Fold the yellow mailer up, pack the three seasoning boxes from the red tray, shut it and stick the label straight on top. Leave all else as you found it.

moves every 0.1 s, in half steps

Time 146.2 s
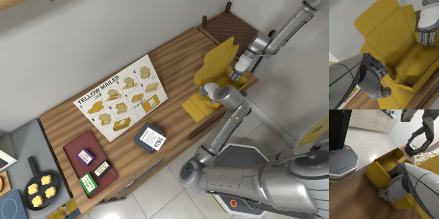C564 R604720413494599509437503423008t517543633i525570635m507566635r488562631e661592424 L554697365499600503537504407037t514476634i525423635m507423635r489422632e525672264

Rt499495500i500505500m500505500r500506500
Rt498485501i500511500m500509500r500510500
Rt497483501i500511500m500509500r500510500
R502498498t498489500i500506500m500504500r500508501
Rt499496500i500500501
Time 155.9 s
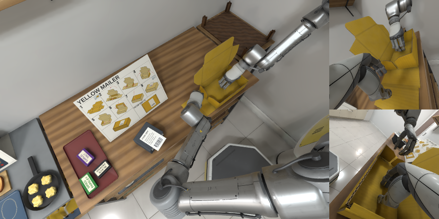C564 R590722400493599509417499445029t515529633i525573634m506575635r488576632e675612423 L539710363509597524470526408048t513481634i525417635m507417635r489416631e501645249

L481492493509534494500
Rt499493502i500508503 L480494491509534494500
L480496489509534494500
Rt499492501i501510502 L480498487509532494500
Ri501511502 L475506486509532494500
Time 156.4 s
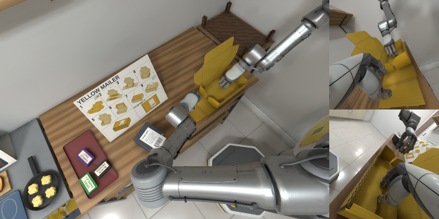C564 R589722400493599508417499445028t515529635i524572635m506575635r488576632e675612423 L535709361520594529448535422048t513481634i525417635m507417635r489416631e489621261

L477516484509532492500
Rt498491500i501512502 L476530480509532490500
L478538479507530491500
Rt498491500i501513502 L487526486503522493500
R509526503 L497510496
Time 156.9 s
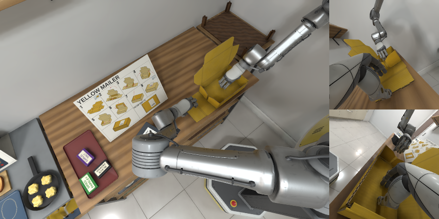C564 R590722400493599508417499445033t514524634i525572635m506575635r488576632e676612423 L530716356535589529432546443048t513481634i525417635m507417635r489416631e489615276

Rt499495501i501513502
Ri501514502
Rt499496501 L500500500
Rt499496501i501514502
Rt499496501 L500500502
Rt499497501i501514502 L501500504
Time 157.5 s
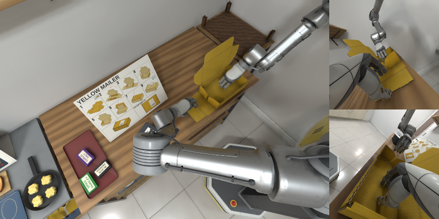C564 R590722400493599509416499445033t514525634i525574635m506575635r488576632e676612423 L530716356535589529431545444048t513481634i525417635m507417635r489416631e489615277

Ri501515503
hold
hold
Rt500497500
Rt500498500i502516502 L500510500502500498500
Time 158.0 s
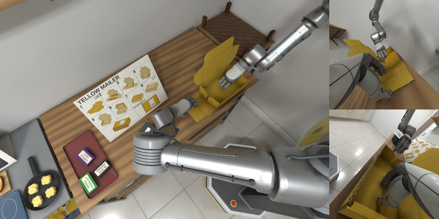C564 R590722400493599508417499445033t514525634i525573636m506575635r488576632e676612423 L530716356535589529431546444048t513481634i525417635m507417635r489416631e490615277

L502526500505498495500
L502530500505498495500
Ri502517501 L502518500
Rt500499500 L507508505
Ri502517502 L514508512t499505500
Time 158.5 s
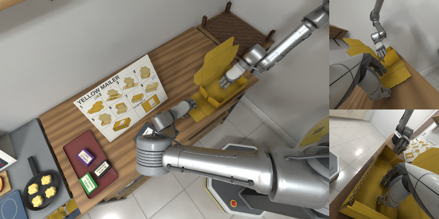C564 R590722401493599509416499445033t515526634i525575635m506575635r488576632e676612423 L530719357537588531433548444044t514478634i525417635m507417635r489416631e491619277

L521508517
L521506517t499506501
L518506513t499507501
Rt500499501
L509508507t499503501
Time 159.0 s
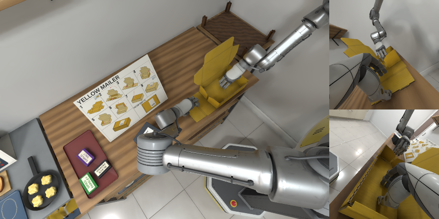C564 R590722401493599509416499445033t514526634i525574635m506575635r488576632e676612423 L533719359536588531432547443050t513483633i525417635m507417635r489416631e491620278

L507504505
L507494505
L507484505t500500501
L505476505t500498501
L505468505t501495500
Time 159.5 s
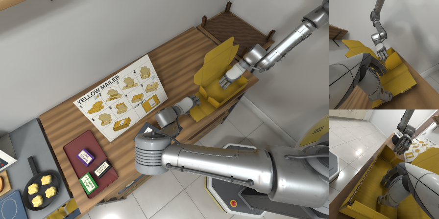C564 R590722401493599509416499445032t515526634i525575635m506575635r488576632e676612423 L534715360537588531433548444055t512488635i525417635m507417635r489416631e490618278

Rt500499500 L507468505t501493500
L509472507t501492499
Ri501516503 L509476507t502491499
L512478508t502489499
L514478510t502488499
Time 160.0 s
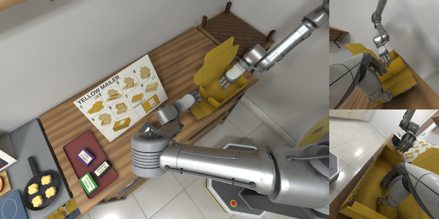C564 R590722400493599508416498445033t514525634i525573636m506575635r488576632e676612423 L535708361536588531433548444054t512487634i525417635m507417635r489416631e489613276

L516480513t502488499
Ri502518502 L516486511t502487499
Rt500501500 Lt502486499
Ri502519502 L507498505t502487499
Lt502488498
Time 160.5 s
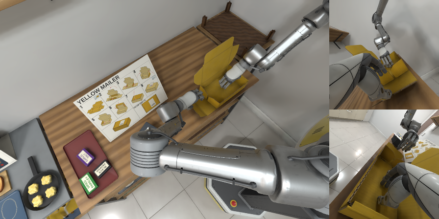C564 R590722400493599508416498445032t514526634i525573636m506575635r488576632e676612423 L537705362537588531432548444048t513482634i525417635m507417635r489416631e489611276

hold
Ri502519501 Lt502490499
Rt500501499 Lt501493499
Ri502519501 Lt501494500
Rt500501500i502519502 Lt501495500
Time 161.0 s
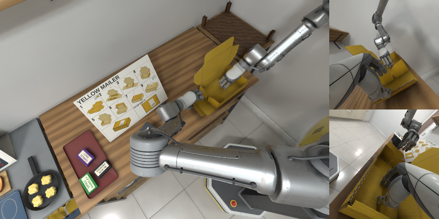C564 R590722401493599508416498445033t515526634i525575635m506575635r488576632e676612423 L537705362537588531432548444045t514478634i525417635m507417635r489416631e489611276

L497508496
L479518481t501495500
L464532470t501496500
Ri502518502 L462546470498500500500t499504500e504518501
L474548480498500502500t499507500
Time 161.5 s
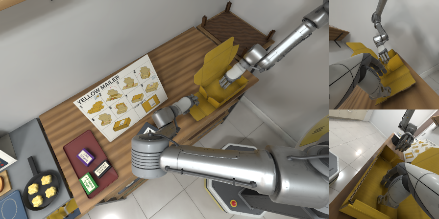C564 R590722401493599508416498445032t515527634i525576635m506575635r488576632e676612423 L530712357537588531432548444043t514477634i525417635m507417635r489416631e489613275

L488530492
Ri502517502
hold
hold
Rt500499500 L505520503
L509536507
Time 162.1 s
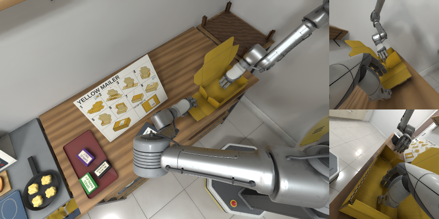C564 R590722401493599508416498445032t515527634i525576635m506575635r488576632e676612423 L530716357536588531432547444048t513481634i525417635m507417635r489416631e490617276

L518530513
L521508519t500502500i500498500m500498500r500498500
L518486511t498509501i500495500m500495500r500495500
Rt500500501 L512466508t498513500i500493500m500493500r500492500
Ri502517503 L516440513503500495500t498509500r500494500
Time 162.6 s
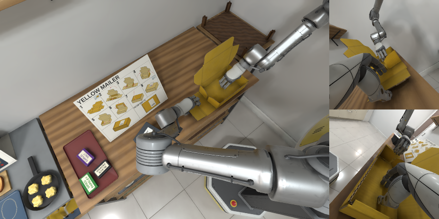C564 R590722401493599508416498445032t515527634i525575635m506575635r488576632e676612423 L534716359536588530432547444059t512487634i525412635m507412635r489411631e490618277

Rt500499501 L528430522509500490500t500503500m500497500e492468499
L535452525515500481500e502506502
L535484526522500474500t500497500e514546508
L540508530524500472500t501496500e525576514
Ri502518501 L547516537524500472500e533582525
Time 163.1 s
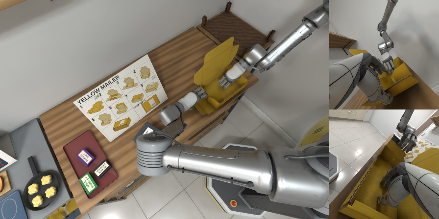C564 R590722401492599508416498445032t515526635i525574636m506575635r488576632e676612423 L543707366550576542442565452066t512492634i525410635m507409635r489408631e492622278

L554510542520500476500t501495500
Rt500500499 L558496545517500481500
L558480545510500486500t501494500
L551474540505500493500
L533480525t501495501
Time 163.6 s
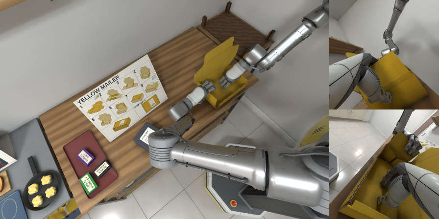C564 R590722401493599508416498445032t515526634i525575635m506575635r488576632e676612423 L556704376560562550452578460064t512490634i525410635m507409635r489408631e498633284

L514492510t501495501
hold
hold
hold
Rt500500501 L497496496
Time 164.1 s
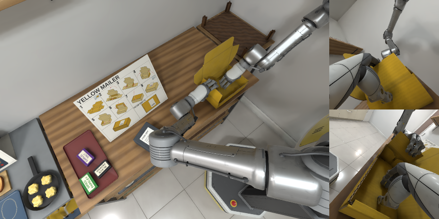C564 R590722401493599508416498445032t515526634i525575635m506575635r488576632e676612423 L559703378560562550452578461064t512490634i525409635m507409635r489408631e498633284

L479478483498500502500
L458458469493500507500t501495499
Ri501517502 L446450458491500510500t501497499e462422466
L441454453492500512500t500500499i500502500m500502500r500502500e465422463
L441472441494500511500t500499500i500501500m499500500r500505500
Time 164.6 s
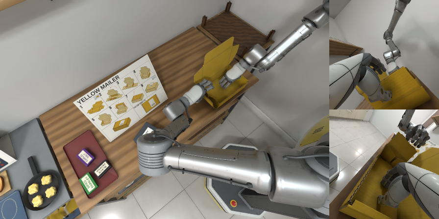C564 R590722401493599508416499445032t515527634i525575635m506575635r488576632e676612423 L550695371556567548448574457060t513485634i525409635m507409635r489408631e491619276

Rt500499500 L439492427496500511500t500495500i500503500m500501500r500504500
Rt500498500i501516502 L434512424499502508500t501488499i500506500m500503500
L431526431503502508500t501485499i500509500m500505500
L444548447507500507500t499505500i500500501m500502500e503514479
L463562464508500509500t498509501i500498500m500501500r500501500
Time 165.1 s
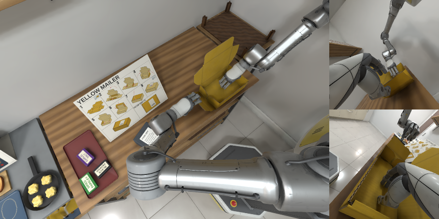C564 R590722401493599508417499445032t515526634i525575635m506575635r488576632e676612423 L532698352549572549441569457043t514475633i525417635m506414635r489412631e488614264

L482548481t498510501i500496500r500501500
Lr499500500
Ri502517502 Lr500499500
hold
hold
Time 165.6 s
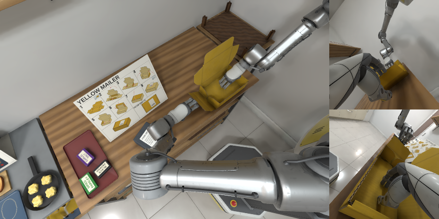C564 R590722401493599508417498445032t515526634i525575635m506575635r488576632e676612423 L529704350548573550439568459055t513485634i525413635m506414635r489412631e489618263

hold
L503518506495500507500
L510536510492500512500
L528538524
L547526537
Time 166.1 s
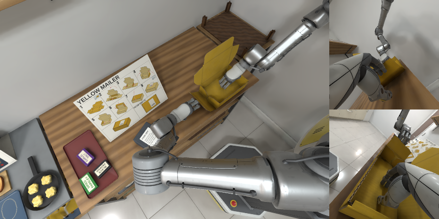C564 R590722401493599508416498445032t515526634i525575635m506575635r488576632e676612423 L533710353544576547436564457055t513485634i525413635m506414635r489412631e489620266

L556506543503500495500
L556484545509500490500
L556478545512500486500m500499500e513528528
L559484547513502484500e518536535
L561492548515502481500e525548540
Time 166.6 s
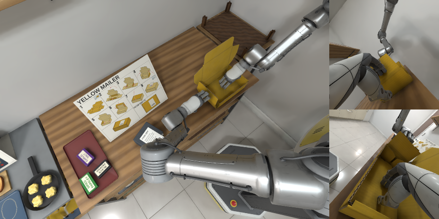C564 R590722401493599508416498445032t515526634i525575635m506575635r488576632e676612423 L547707364552568552442572462055t513485634i525413635m506414635r489412631e493628273

L561496550515502483500t500498500i500502500m500501500r500502500
L559494547505500495500t500499500i500501500m500500501r500505500
L551488540495498507500t500493499i500503500m500502500r500503500
L537488528485498519500t501488498i500504499m500504499
L523496518480496524500t501487498i500505500
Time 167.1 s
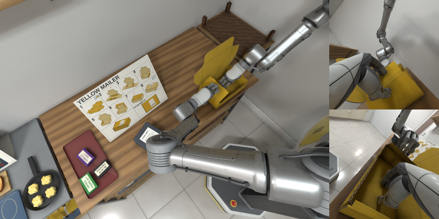C564 R590722401493599508416498445032t515526634i525575635m506575635r488576632e676612423 L561705375551569551441571461041t514476633i525420634m506417635r489416631e496633280

L514500512478496526500t500495499i500502500
Ri502518502 L512502508478496528500t499503501i500497501m500500501
L512504508476496528500t499507501i500495501m500498501
Rt500500501 L509506507476496526500i500496501m500499501r500501500
L507508507478496526500
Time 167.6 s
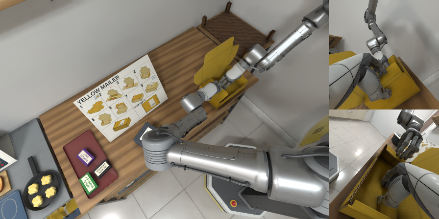C564 R590722401493599508416498445032t515527634i525575635m506575635r488576632e676612423 L563706376532587538430549448048t513481634i525417636m506416636r489416631e494626282

L507508505478496526500t500500501i500501500m500502500r500502500
Rt500499500 L507510505478496528500
Rt500498500i501516502 L505510505476496528500t500498500i500502500m500502500
L505512505476496526500r500501500
L505510505480498524500i500502500
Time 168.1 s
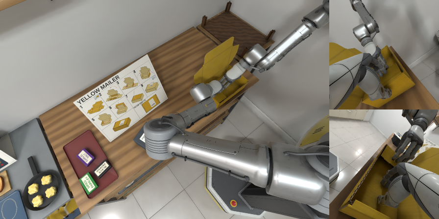C564 R590722401493599508416498445032t515527634i525575635m506575635r488576632e676612423 L564710377506598518423517438045t514480634i525419636m506419636r489418631e495623289

L503508504487498516500
Lm500501500
Rt500498500
hold
hold
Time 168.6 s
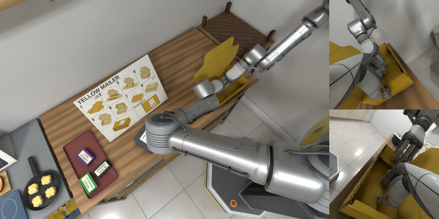C564 R590722401493599508417498445032t515527634i525575635m506575635r488576632e676612423 L564710377501599515423510437044t514480634i525419636m506419636r489418631e496622293

L493506505504502497500t500498500r500502500
L488512510503502495500t501495500r500505500
L489518508496500503500r500505500
Ri502516502 L494520503490500512500t500494499i500504499m500503499r500505500
L498522500489500516500t500495499i500505499
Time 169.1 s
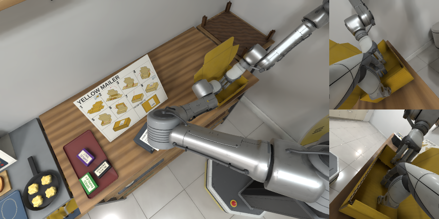C564 R590722401493599508417498445032t515526634i525575635m506575635r488576632e676612423 L562714378498599512422506438038t514475634i525421635m506421635r489425631e497621296

L498520500490500514500t500495499i500506499m500504499r500503500e512502524
L498520498490500512500t500496499m500502500
L498520498492502512500t499496499m500502500
L498520498493502509500t499497499r500501500
L498518498t499496500i500503500r500501500
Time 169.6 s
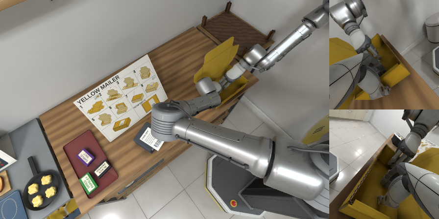C564 R590722401492599508416498445032t515526634i525575635m506575635r488576632e676612423 L561718378489599505421495438031t515472633i525425634m506424635r489427631e500620302

L495514497t499497500m500501500r500501500
L493512495502500498500t499496500i500503500m500502500r500501500
L493510495t499495499i500504500m500503500r500502500
L495508497503502495500t500494499i499505500m500503500r500502500
L493506497t500493498i499506499m500503499
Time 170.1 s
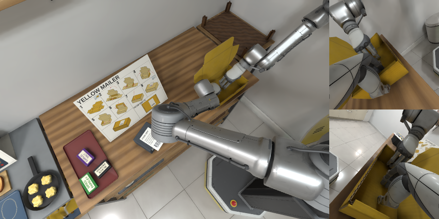C564 R590722401492599508416498445032t515527634i525575635m506575635r488576632e676612423 L560720377491599507421497439025t516468633i525427635m506427635r489429631e500622301

L493506495t500491498i499507499m500504500
L493504495t500491497i500508498m500504499r500502499
Lt500490498i499509498r500503499
L493502497t500490498i499510498m500505499
Rt500498501 Lt500489497
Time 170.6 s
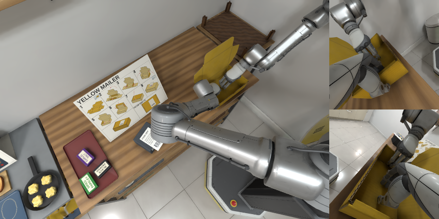C564 R590722401492599508416498445032t515527634i525575635m506575635r488576632e676612423 L560720377492599507421497439022t516466633i525427635m507427635r489429631e500621301

Lt500488496i499511497m500506498
Lt500487496i499512497
Ri502515502 Lt500486496i499513497
Lt500485495i499513496m500506498
Rt499497500 Lt500484495i499514496m500507498r500504499
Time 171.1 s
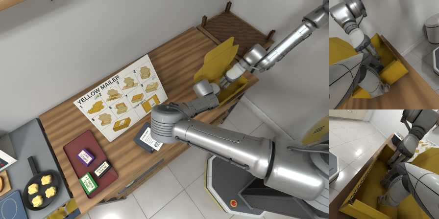C564 R590722401493599508416498445032t515527634i525575635m506575635r488576632e676612423 L560720377492599507421497439021t516465633i525427635m507427635r489429631e500621301

L495500497t500483494
Ri502514502 L495498497t500482494i498515496
L495496497t500482493m499508497
Rt499497501 L495494497t501479492i498518495m499510497r500504499
L496492499t501479492r500504499
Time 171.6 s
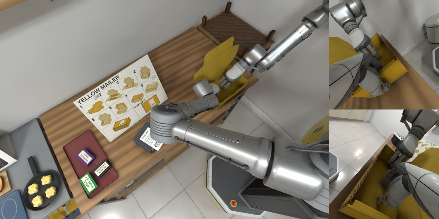C564 R590722401493599508416498445032t515527634i525575635m506575635r488576632e676612423 L559720377491599507421497439016t517463632i524430635m506430634r489431631e499621300

L498490498t501478492i498516495m500508497r500504499
L500488500t501477491i498516494m500508497
Lt501477490i498516494m500508497
Ri501515502 Lt500477490i499515495m500507498r500501500
Lt500477490r500501500
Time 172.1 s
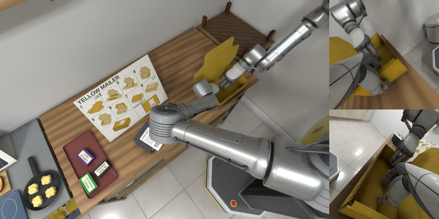C564 R590722401493599508416499445032t515526635i525575635m506575635r488576632e676612423 L559719376491599506421497439004t517459632i524439633m506438633r489435630e499621300

Lt500476489m500505499
Lt500474489i498513496m500506499r500501500
L504494501500500500500t500474488i498513495r500501500
L502500500t500473488i498514495m499507498
R506520499t500497500 L502504500t500480492i499510496m499505498
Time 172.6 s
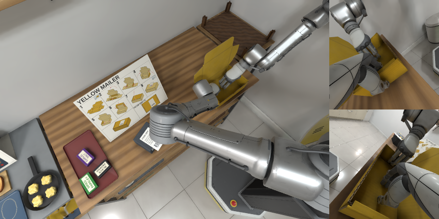C564 R590722401493599508416499445032t515526634i525575635m506575635r488576632e676612423 L559719376491599507421497439004t517459633i524439634m506439634r489436630e499621300

R506500499 L502504500t500494498i500503499m500501499
R504476499 Lt500501500i500499500m501499500r500499500
R500454498t500501500i502510501
R503438495500502500500t500503500i500491499
R513434480497514507500i499487498 Lr500501500
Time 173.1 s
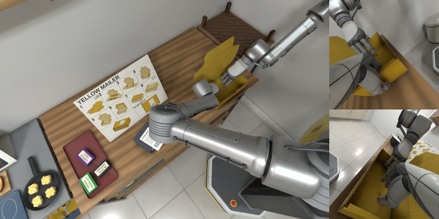C564 R591714401494599509416500446040t514525635i526587637m506575635r488576632e678606424 L559720377491599506421497439007t517461633i525438634m507437634r489435630e499621300

R521434468492524514500i499488498 Lr500502500
R528438465491530518500 Lt500498500
R525446465491532520500
R519464466491532520500 Lt501497499
R513480467493532519500 Li499501500
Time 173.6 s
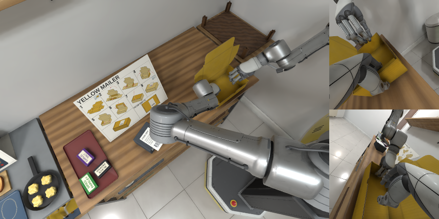C564 R596699392480598505406482472032t515526635i525575635m506575635r488576632e706620416 L559720377491599506421497439007t517461633i525437634m507437634r489437630e499621300

R506494462499532520500
R498500456503532520500
R487502449505532519500
R478504443508532521500 Li500502499
R469504436510532521500e493636390 Lt501497499m499500500
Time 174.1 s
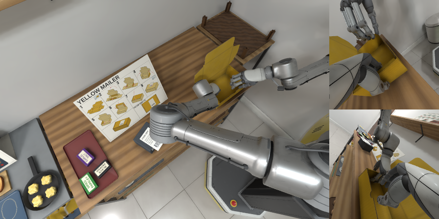C564 R593698382468594514405468496032t515526635i525575635m506575635r488576632e718650395 L559720377491599506421497439007t517461633i524438635m507437634r489437630e499621300

R463506435508534521500e477630380
R455504437508534521500
R453506437507532519500 Lt499502501i501498501m500498501r500498501
R453506441507532519500 Lt500499500i501500500m500500501r500502501
R452510447509532519500 Lt500496499i500502499m500501500r500503501
